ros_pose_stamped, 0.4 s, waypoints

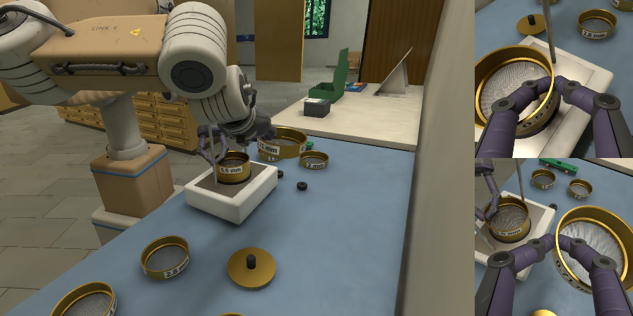R 479 -117 252, -1 82 -57, 99 8 9, 0, tips 0 -5 145, 0 7 146. L 318 -9 125, 35 -77 -53, -92 -38 -6, 0, tips 0 6 145, 0 -6 146. Base. Camera 617 -617 461, -31 84 -44, 95 32 -6
right_pose: {position: {x: 0.4794, y: -0.1168, z: 0.2524}, orientation: {x: -0.586, y: -0.665, z: -0.342, w: 0.312}}
right_gripper: {position: 0.0000}
right_thumb: {thumb_x: 0.0000, thumb_y: -0.0054, thumb_z: 0.1446}
right_index: {index_x: 0.0000, index_y: 0.0066, index_z: 0.1457}
left_pose: {position: {x: 0.3180, y: -0.0095, z: 0.1250}, orientation: {x: 0.718, y: -0.498, z: 0.418, w: 0.248}}
left_gripper: {position: 0.0000}
left_thumb: {thumb_x: 0.0000, thumb_y: 0.0057, thumb_z: 0.1447}
left_index: {index_x: 0.0000, index_y: -0.0062, index_z: 0.1457}
base: {forward: 0.0000, left: 0.0000, turn_left: 0.000}

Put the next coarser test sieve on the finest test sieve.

right_pose: {position: {x: 0.4802, y: -0.1171, z: 0.2526}, orientation: {x: -0.587, y: -0.664, z: -0.341, w: 0.314}}
right_thumb: {thumb_x: 0.0000, thumb_y: 0.0176, thumb_z: 0.1306}
right_index: {index_x: 0.0000, index_y: -0.0324, index_z: 0.1157}
left_pose: {position: {x: 0.3166, y: -0.0103, z: 0.1225}, orientation: {x: 0.718, y: -0.498, z: 0.418, w: 0.248}}
left_thumb: {thumb_x: 0.0000, thumb_y: -0.0133, thumb_z: 0.1347}
left_index: {index_x: 0.0000, index_y: 0.0248, index_z: 0.1247}
base: {forward: 0.0000, left: -0.0001, turn_left: 0.000}
